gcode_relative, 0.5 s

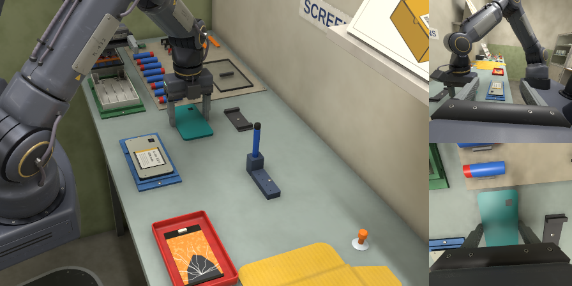R 490 -47 14, 0 0 -100, 98 -21 0, 76. L 371 101 164, -20 -98 0, -98 20 0, 94. Base. Camera -14 -908 640, 46 68 -58, 83 -55 1

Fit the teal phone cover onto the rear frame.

T1 G91 G1 X-34.5 Y-18.0 Z28.3 A0.0 B0.0 C0.0 S66.5
